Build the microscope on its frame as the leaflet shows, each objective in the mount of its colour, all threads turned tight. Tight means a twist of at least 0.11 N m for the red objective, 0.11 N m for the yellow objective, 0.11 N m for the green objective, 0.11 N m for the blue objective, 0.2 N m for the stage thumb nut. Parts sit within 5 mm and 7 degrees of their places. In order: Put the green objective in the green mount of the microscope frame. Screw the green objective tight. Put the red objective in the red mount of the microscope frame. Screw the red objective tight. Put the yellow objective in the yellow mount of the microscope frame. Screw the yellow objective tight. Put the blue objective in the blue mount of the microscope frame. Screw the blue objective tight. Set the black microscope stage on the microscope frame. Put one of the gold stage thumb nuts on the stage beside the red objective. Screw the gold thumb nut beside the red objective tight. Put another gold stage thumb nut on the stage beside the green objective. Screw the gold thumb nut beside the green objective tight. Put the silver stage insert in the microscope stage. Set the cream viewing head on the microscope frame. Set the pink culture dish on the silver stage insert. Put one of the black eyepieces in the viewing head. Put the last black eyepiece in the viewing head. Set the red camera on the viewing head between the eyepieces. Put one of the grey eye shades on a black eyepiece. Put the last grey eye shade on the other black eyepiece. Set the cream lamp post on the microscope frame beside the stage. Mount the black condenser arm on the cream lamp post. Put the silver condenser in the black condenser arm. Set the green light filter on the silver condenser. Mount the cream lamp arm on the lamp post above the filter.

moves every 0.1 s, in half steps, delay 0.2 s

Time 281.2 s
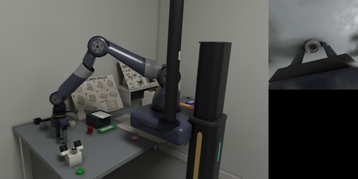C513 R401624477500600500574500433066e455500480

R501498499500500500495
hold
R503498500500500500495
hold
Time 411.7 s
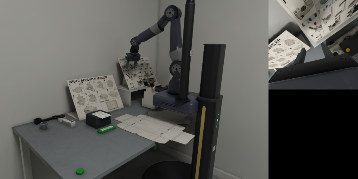C513 R489544637483592534589500546056e561445579

B456500499
B447500499
B444500499
B449500500
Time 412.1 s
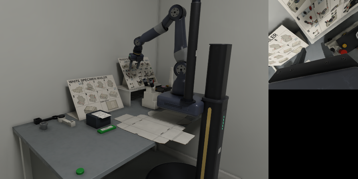C513 R500544627483592534589500546056e574445567

B459500500
B471500500
B487500499
B497504500
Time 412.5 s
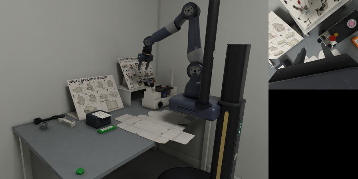C513 R516544613483592534589500546056e587445555

B499511500
B497521500
B494531500
B492539501
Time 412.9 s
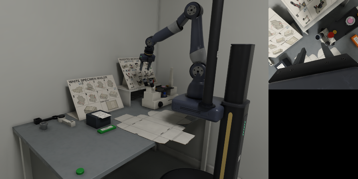C513 R515544610483592534589500546056e585445550

B490546501
B490551501
B489558501
B488563501
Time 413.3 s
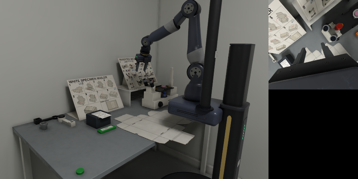C513 R506544594483592534589500546056e575445534

B487565500
B487567500
B486568501
B486568501
